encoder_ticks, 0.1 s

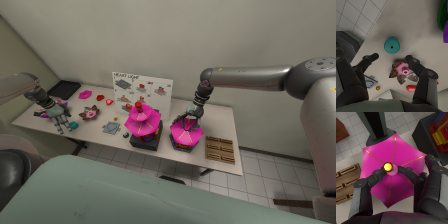R joints 98 11 -122 80 -60 47 89, 452 -20 931, -53 20 -83, 32 95 2, 20, tips 0 -20 144, 23 78 144, 0 18 145, -23 77 145. L joints 91 76 -124 49 -65 22 -75, 371 753 865, -2 -2 -100, 79 61 -3, 62, tips 0 41 145, 23 -103 129, 0 -39 147, -23 -103 129. Torso joints 781. Base. Head 13 53. Camera 127 20 1499, 58 13 -81, 22 -98 0
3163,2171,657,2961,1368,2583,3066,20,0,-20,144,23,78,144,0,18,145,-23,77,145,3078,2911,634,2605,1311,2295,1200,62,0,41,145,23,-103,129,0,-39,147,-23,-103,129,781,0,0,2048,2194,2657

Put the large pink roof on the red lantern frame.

3163,2172,659,2963,1368,2581,3068,18,0,-21,144,23,78,144,0,18,146,-23,78,145,3078,2911,634,2606,1311,2295,1200,62,0,40,145,23,-103,128,0,-39,147,-23,-103,128,781,0,0,2048,2194,2657
